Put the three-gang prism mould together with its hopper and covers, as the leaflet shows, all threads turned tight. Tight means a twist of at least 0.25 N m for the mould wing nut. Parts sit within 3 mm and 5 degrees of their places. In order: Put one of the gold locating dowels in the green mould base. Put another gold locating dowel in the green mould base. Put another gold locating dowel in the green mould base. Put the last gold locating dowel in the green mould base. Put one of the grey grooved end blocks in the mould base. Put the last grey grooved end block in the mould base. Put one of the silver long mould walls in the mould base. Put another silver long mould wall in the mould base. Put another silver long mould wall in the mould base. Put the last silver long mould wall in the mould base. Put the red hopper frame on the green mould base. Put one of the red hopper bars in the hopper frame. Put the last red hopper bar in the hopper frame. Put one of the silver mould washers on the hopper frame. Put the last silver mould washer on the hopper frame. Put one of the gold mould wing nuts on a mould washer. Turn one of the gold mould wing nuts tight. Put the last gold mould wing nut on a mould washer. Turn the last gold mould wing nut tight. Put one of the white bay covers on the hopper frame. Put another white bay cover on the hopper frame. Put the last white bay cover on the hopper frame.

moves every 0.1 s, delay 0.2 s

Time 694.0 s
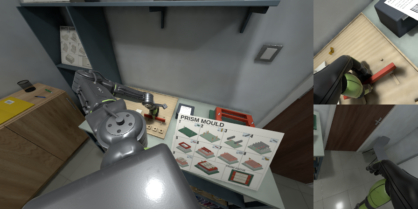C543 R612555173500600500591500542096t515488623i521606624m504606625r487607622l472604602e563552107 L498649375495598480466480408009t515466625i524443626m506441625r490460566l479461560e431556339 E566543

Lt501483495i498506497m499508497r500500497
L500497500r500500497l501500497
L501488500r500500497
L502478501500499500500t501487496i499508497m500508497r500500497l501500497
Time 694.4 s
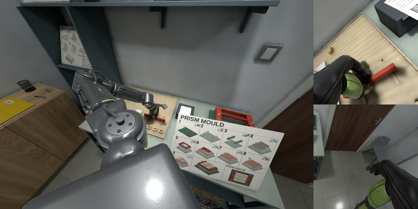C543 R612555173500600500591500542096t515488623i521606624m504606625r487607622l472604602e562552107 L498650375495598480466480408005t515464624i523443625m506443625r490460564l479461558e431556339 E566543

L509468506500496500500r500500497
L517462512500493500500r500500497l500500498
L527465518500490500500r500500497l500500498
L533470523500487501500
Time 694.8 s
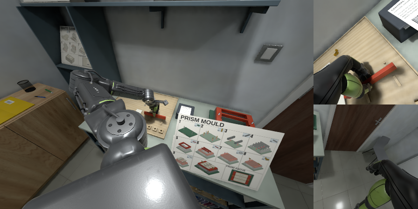C543 R612555173500600500591500542096t515488623i521606624m504606625r487607622l472604602e563552107 L500639377496598480469480407005t515464624i524444625m507443626r490460560l480461555e431555338 E566543

L536472525500486501500r500499498l500499498
L536473526500486501500
L536473525500487500500
L535473524500487500500t502486495m499508496r499499499l500499499
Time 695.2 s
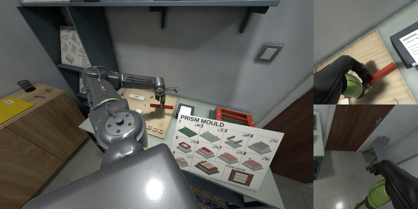C543 R612555173500600500591500542096t515488623i521606624m504606625r487607622l472604602e562552107 L516624388499598479491479403005t515464624i524444625m507443626r491460557l479460552e444555348 E566543

L533479523500487501500
L530487520501488501500
L519500513501492500500r500498499l500499499
L507511505
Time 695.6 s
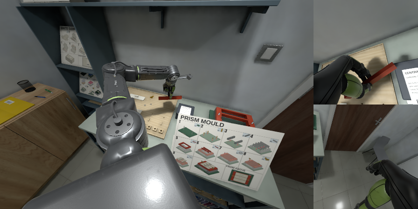C543 R612555173500600500591500542096t515488623i521606624m504606625r487607622l472604602e562552107 L531616399502598479510479403005t515464624i524444625m506444625r490459556l478459551e461553355 E566543

L500509501
hold
L499499499
hold
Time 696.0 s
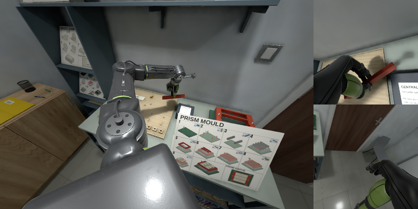C543 R611555173500600500591500542096t515488623i521606624m504606625r487607622l472604602e562552107 L533619400503598479512479403005t515464624i524444625m506444625r490457556l478458550e464554356 E566543

hold
hold
L499498499
L498498498
hold
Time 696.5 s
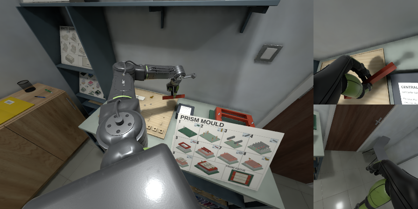C543 R612555173500600500591500542096t515488623i521606624m504606625r487607622l472604602e562552107 L533619400503598479512479403005t515464624i524444625m506444625r490457556l478458550e464554356 E566543

hold
hold
B500500497
B502499487
B504498472
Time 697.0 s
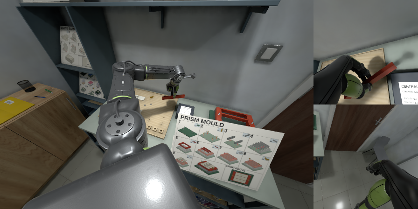C543 R612555173500600500591500542096t515488623i521606624m504606625r487607622l472604602e562552107 L533619400503598480512479403005t515464624i524444625m506444625r490457556l478458550e464554356 E566543

L501498499 B506497458
B507496447
Lt501487496i499507498m499508496 B508495438
B509495432
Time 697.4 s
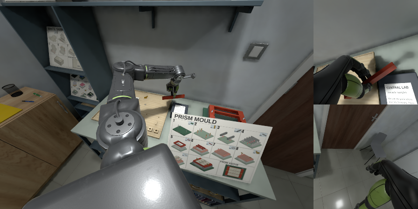C543 R612555173500600500591500542096t515488623i521606624m504606625r487607622l472604602e562552107 L533619400503598479512479403005t515464624i524444625m506444625r490457556l478458550e464554356 E566543

B510495429
B510495429
B509495432
B508495438
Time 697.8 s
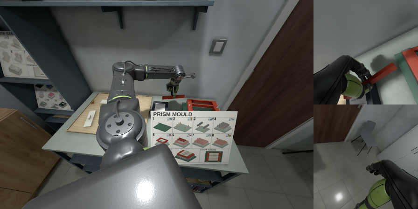C543 R612555173500600500591500542096t515488623i521606624m504606625r487607622l472604602e560552105 L533619400503598479512479403005t515464624i524444626m506444625r490457556l478458550e468554357 E566543

B507496447
B505497458
B504498472
B502499487
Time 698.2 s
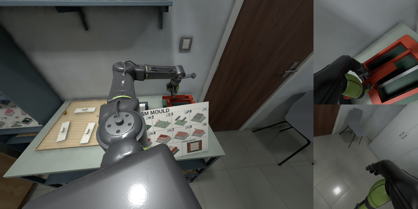C543 R611556173500600500591500542096t515488623i521606624m504606625r487607622l472604602e560552106 L532619400503598479512479403005t515464624i524444626m506444625r490457556l478458550e466554356 E566543

hold
hold
hold
hold
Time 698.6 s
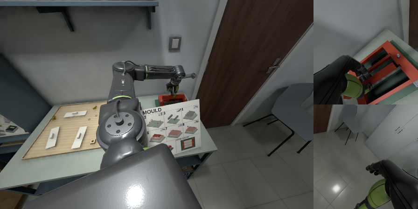C543 R611555173500600500591500542096t515488623i521606624m504606625r487607622l472604602e562552107 L532619400503598480512479403005t515464624i524444626m506444625r490457556l478458550e464554356 E566543

hold
L501507500
L501515500500499500500
L501517500
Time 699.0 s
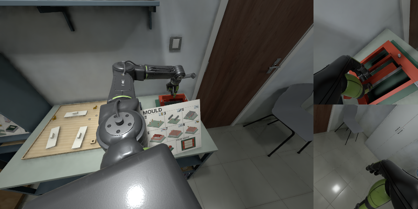C543 R612555173500600500591500542096t515488623i521606624m504606625r487607622l472604602e562552107 L533620400503598480512479403005t515464624i524444626m506444625r490457556l478458550e464554356 E566543

L500514501
L500507500
hold
hold
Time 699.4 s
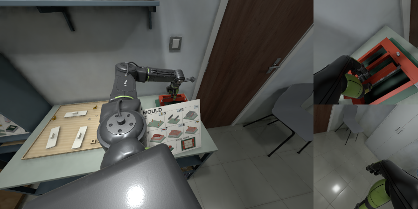C543 R612555173500600500591500542096t515488623i521606624m504606625r487607622l472604602e562552107 L533627401503598479513479403005t515464624i524444626m506444625r490457556l478458550e466555356 E566543

hold
L505502500499501503500
L510506501499502505500
L508507501499501504500
